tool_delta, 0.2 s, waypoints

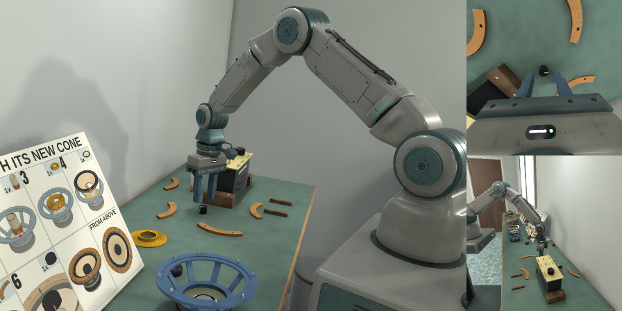R -32 433 1197, 0 100 -2, -66 -1 -75, 43. Camera 482, 3 25 97, 99 -11 0

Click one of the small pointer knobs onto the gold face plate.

R500498526500500500497
